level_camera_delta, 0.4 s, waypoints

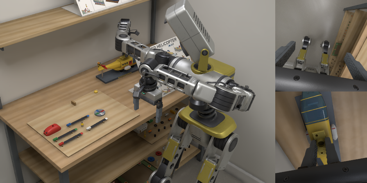R -60 1077 2127, 0 100 0, 66 0 -75, 19. L 54 878 1215, 0 100 0, -71 0 70, 110. Base. Camera 1200, 1 54 84, 100 -2 0

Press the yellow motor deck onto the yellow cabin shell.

R500504501500501500481 L500500500
